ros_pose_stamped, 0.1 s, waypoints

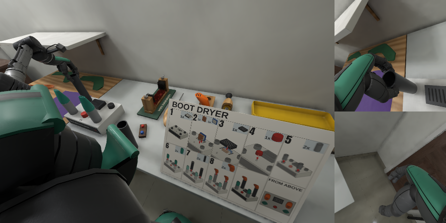R 437 -396 234, -1 1 -100, 82 -57 -1, 68, tips 15 5 124, 23 88 126, 6 88 125, -10 40 66, -21 39 60. L 175 898 234, 1 0 -100, -62 -79 -1, 36, tips 15 -20 124, 24 -71 125, 6 -71 125, -10 -43 56, -22 -42 51. Base. Head 46 38. Camera 117 62 534, 46 57 -68, 71 -69 -10
right_pose: {position: {x: 0.4374, y: -0.3965, z: 0.2343}, orientation: {x: -0.887, y: -0.461, z: 0.001, w: 0.004}}
right_gripper: {position: 0.0684}
right_thumb: {thumb_x: 0.0146, thumb_y: 0.0047, thumb_z: 0.1243}
right_index: {index_x: 0.0232, index_y: 0.0884, index_z: 0.1258}
right_middle: {middle_x: 0.0064, middle_y: 0.0879, middle_z: 0.1252}
right_ring: {ring_x: -0.0100, ring_y: 0.0402, ring_z: 0.0662}
right_little: {little_x: -0.0210, little_y: 0.0391, little_z: 0.0600}
left_pose: {position: {x: 0.1749, y: 0.8984, z: 0.2343}, orientation: {x: -0.946, y: 0.325, z: -0.005, w: 0.003}}
left_gripper: {position: 0.0358}
left_thumb: {thumb_x: 0.0149, thumb_y: -0.0203, thumb_z: 0.1243}
left_index: {index_x: 0.0236, index_y: -0.0712, index_z: 0.1255}
left_middle: {middle_x: 0.0056, middle_y: -0.0710, middle_z: 0.1254}
left_ring: {ring_x: -0.0099, ring_y: -0.0433, ring_z: 0.0556}
left_little: {little_x: -0.0220, little_y: -0.0418, little_z: 0.0509}
base: {forward: 0.0000, left: 0.0000, turn_left: 0.000}
head: {pan: 0.803, tilt: 0.665}

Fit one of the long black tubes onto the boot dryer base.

right_pose: {position: {x: 0.4375, y: -0.3967, z: 0.2342}, orientation: {x: -0.887, y: -0.461, z: 0.001, w: 0.004}}
right_gripper: {position: 0.0690}
right_thumb: {thumb_x: 0.0146, thumb_y: 0.0050, thumb_z: 0.1243}
right_index: {index_x: 0.0232, index_y: 0.0886, index_z: 0.1258}
right_middle: {middle_x: 0.0063, middle_y: 0.0875, middle_z: 0.1252}
right_ring: {ring_x: -0.0101, ring_y: 0.0402, ring_z: 0.0663}
right_little: {little_x: -0.0207, little_y: 0.0391, little_z: 0.0601}
left_pose: {position: {x: 0.1752, y: 0.8985, z: 0.2269}, orientation: {x: -0.946, y: 0.325, z: -0.004, w: -0.001}}
left_gripper: {position: 0.0213}
left_thumb: {thumb_x: 0.0166, thumb_y: -0.0512, thumb_z: 0.1143}
left_index: {index_x: 0.0216, index_y: -0.0552, index_z: 0.1214}
left_middle: {middle_x: 0.0058, middle_y: -0.0550, middle_z: 0.1202}
left_ring: {ring_x: -0.0100, ring_y: -0.0427, ring_z: 0.0557}
left_little: {little_x: -0.0217, little_y: -0.0419, little_z: 0.0509}
base: {forward: -0.0001, left: -0.0008, turn_left: 0.000}
head: {pan: 0.802, tilt: 0.664}
